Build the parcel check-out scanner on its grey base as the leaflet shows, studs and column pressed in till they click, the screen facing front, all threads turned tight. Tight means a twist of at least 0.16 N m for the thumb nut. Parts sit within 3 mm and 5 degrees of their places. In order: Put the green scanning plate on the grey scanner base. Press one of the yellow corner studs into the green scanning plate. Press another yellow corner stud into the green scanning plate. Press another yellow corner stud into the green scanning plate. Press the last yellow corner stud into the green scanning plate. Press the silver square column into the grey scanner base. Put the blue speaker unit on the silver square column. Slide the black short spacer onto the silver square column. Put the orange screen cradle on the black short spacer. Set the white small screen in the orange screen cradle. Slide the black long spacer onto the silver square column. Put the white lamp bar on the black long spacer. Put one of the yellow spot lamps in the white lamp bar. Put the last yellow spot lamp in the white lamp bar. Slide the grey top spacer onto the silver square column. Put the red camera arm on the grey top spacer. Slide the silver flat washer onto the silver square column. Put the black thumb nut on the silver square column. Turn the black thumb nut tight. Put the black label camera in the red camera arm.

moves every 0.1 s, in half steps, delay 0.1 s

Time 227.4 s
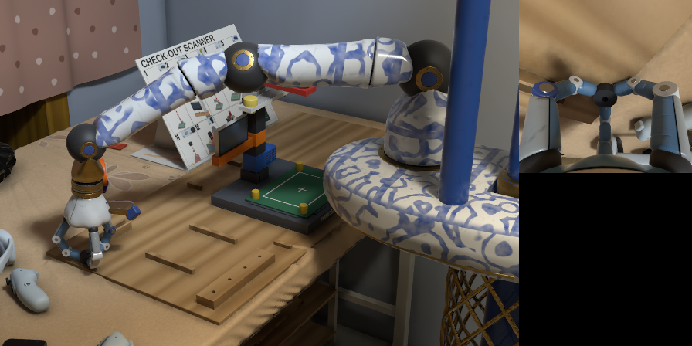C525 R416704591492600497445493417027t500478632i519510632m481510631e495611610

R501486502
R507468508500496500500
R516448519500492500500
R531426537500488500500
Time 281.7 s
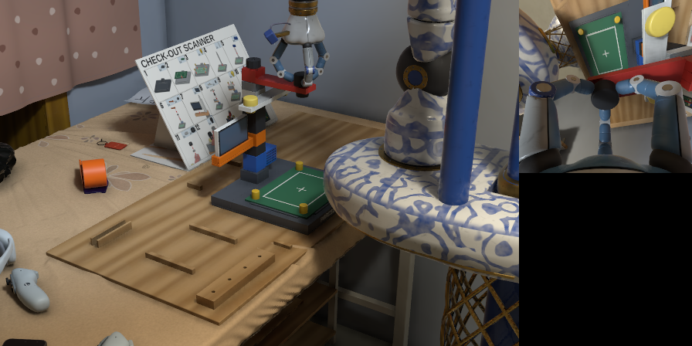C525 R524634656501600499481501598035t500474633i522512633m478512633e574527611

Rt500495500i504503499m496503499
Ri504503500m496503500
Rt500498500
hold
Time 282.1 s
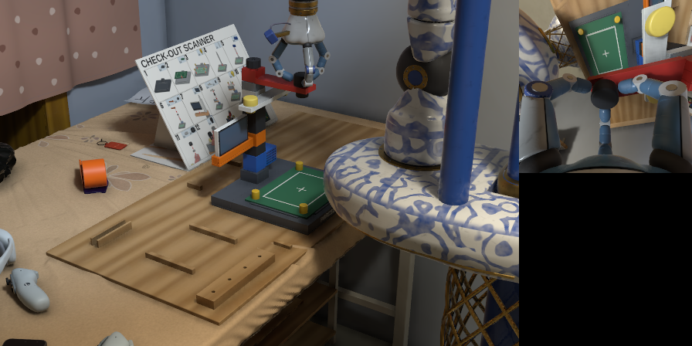C525 R524634656501600499481501598043t500469632i525515632m474514632e574527611

hold
hold
R500496500
R500488500
R497470499
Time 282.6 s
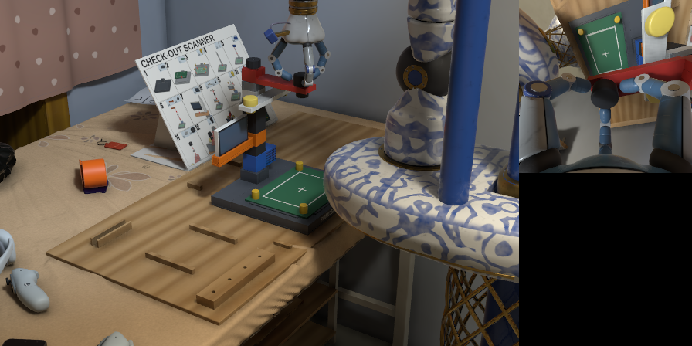C525 R524633656501600499481501598046t500469632i527515633m473515632e574527611

R491454496t500498502i503502503m497502503
R472444491t500494507i508505509m492505509
R448446487500500500500t500493509
R420468482t500494507
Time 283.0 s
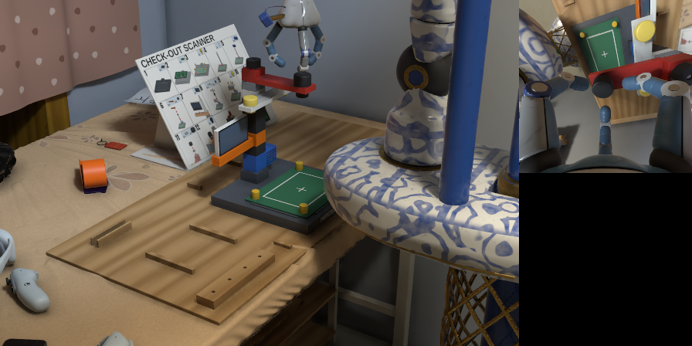C525 R520623655500600499481501598057t500465637i532519639m468518638e577527608

R401500477t500497503
R396534478t500496502m500500501
R403558478501500502500t500500499
R427566483
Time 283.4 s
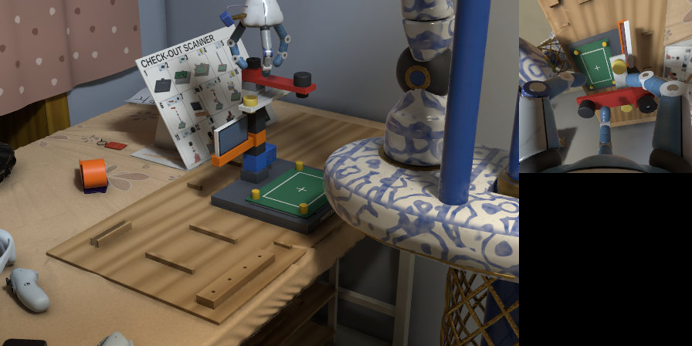C525 R500625651501600499481501598065t500459643i535520642m465520642e566528614

R452562489
R475542494t500499500
R491524496
hold
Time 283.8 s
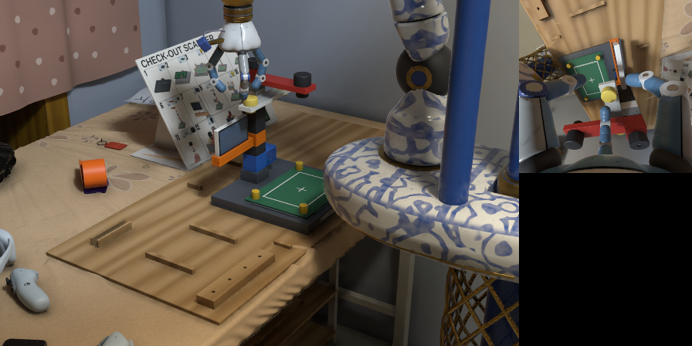C525 R491636649501600500481501598064t500460641i535520642m465520642e554532618

hold
R501500502
hold
hold
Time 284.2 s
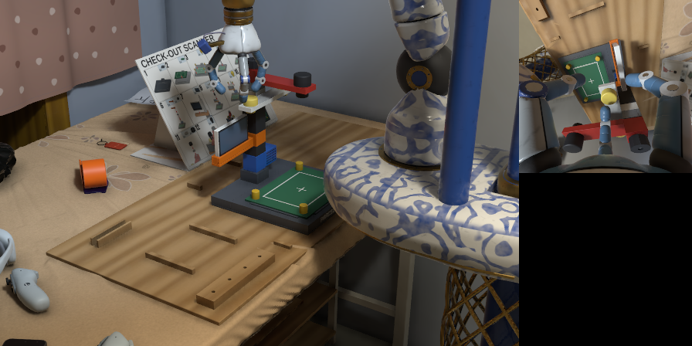C525 R491637649500600500481500598064t500460642i535520642m465520642e553532618

hold
R500504500
R500510500
R500516500
R500516500
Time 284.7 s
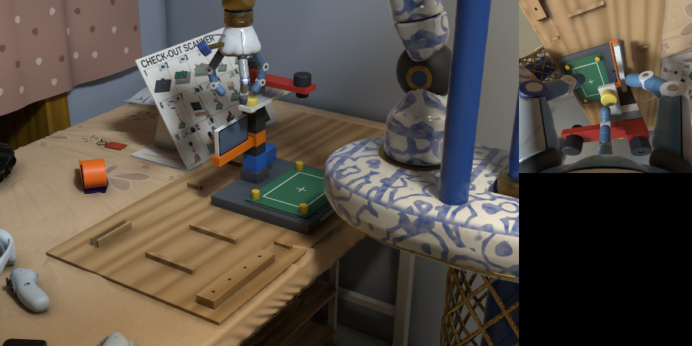C525 R491638649500600500481500598064t500460642i535520642m465520642e553532619

R500512500
R498508501
hold
hold
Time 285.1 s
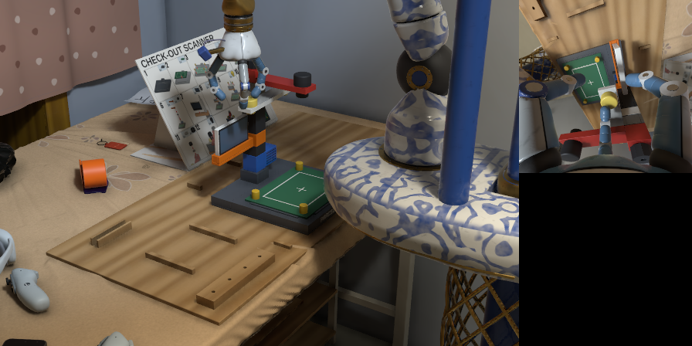C525 R491640649500600500481500598064t500460642i535520642m466519641e552533619

hold
R500500500
R500498500
R500496500
R500492500m500501501
R500480500
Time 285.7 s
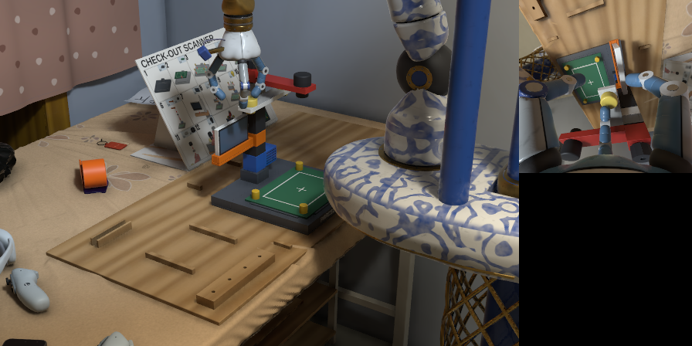C525 R491640649500600500481500598064t500460642i535520642m465520642e552533619

R501468497500496500500
R505464488500480500500
R509470476500462500500m500500499
R514476464500444500500
